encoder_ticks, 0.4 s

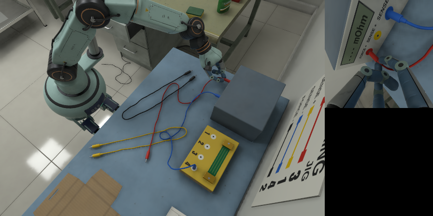R joints -41 24 86 -59 37 -100, 590 351 45, 67 3 -74, -75 2 -67, 15, tips 0 28 101, 8 3 147, -8 3 147. Torso joints 55. Base. Camera 723 -209 744, -33 37 -87, 81 58 -6
1585,2327,3028,1372,2465,916,15,0,28,101,8,3,147,-8,3,147,55,0,0,2048

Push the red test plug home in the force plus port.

1594,2343,2996,1390,2465,889,3,0,28,101,1,1,142,-2,2,143,55,0,0,2048
